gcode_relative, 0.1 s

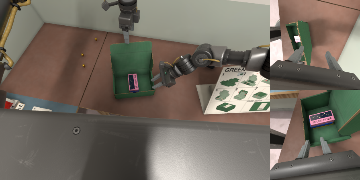R 445 -84 91, -11 61 -78, 98 18 0, 36. L 585 60 302, 0 0 -100, 98 -18 0, 75. Base. Camera 105 3 742, 41 3 -91, 6 -100 0

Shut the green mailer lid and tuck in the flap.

T1 G91 G1 X0.0 Y0.0 Z0.0 A0.0 B0.0 C0.0 S35.6
T2 G91 G1 X-4.8 Y-1.5 Z-0.2 A0.0 B0.0 C0.0 S74.8
